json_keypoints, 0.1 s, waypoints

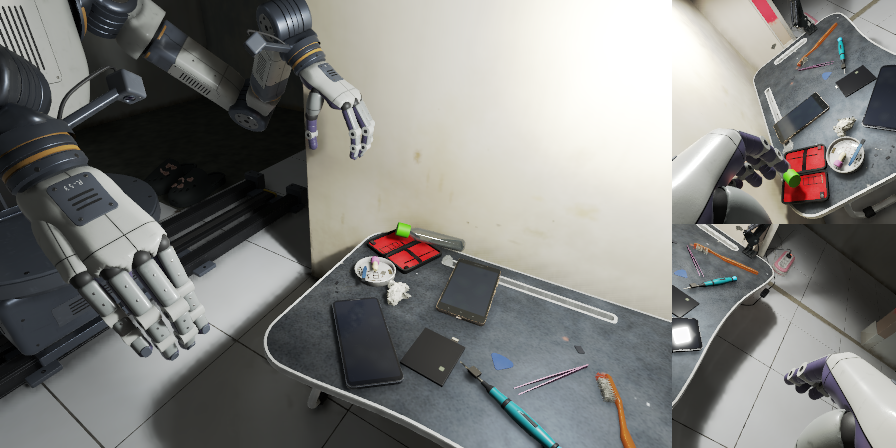R 625 -102 429, -2 9 -100, 100 -2 -2, 96, tips 15 -12 123, 21 106 124, 4 106 125, -13 107 122, -28 104 102. L 553 304 442, 1 -2 -100, -100 -6 -1, 73, tips 15 -3 125, 21 -90 125, 4 -93 125, -13 -92 122, -27 -92 108. Camera 931 -235 692, -48 70 -53, 82 57 0
{"right": {"points": [627.9, -113.0, 548.0, 567.3, -101.3, 429.9, 683.3, -103.7, 427.2], "thumb": [14.9, -12.0, 123.1], "index": [21.1, 105.6, 124.2], "middle": [3.9, 106.3, 125.3], "ring": [-12.5, 106.7, 121.6], "little": [-28.1, 104.3, 102.2]}, "left": {"points": [551.7, 305.8, 561.7, 506.9, 300.7, 441.1, 599.7, 306.5, 442.2], "thumb": [15.1, -3.3, 124.8], "index": [21.0, -90.0, 125.3], "middle": [4.0, -92.7, 125.4], "ring": [-12.5, -91.9, 121.7], "little": [-27.3, -92.5, 108.0]}}

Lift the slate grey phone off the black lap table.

{"right": {"points": [649.8, -131.7, 539.7, 585.6, -98.9, 427.6, 701.1, -105.5, 419.5]}, "left": {"points": [580.4, 282.2, 541.5, 544.6, 269.4, 420.8, 623.8, 283.4, 422.6], "thumb": [15.2, -8.3, 124.8], "index": [21.0, -86.0, 125.3], "middle": [4.0, -90.7, 125.4], "ring": [-12.5, -89.1, 121.6], "little": [-27.4, -90.2, 108.3]}}
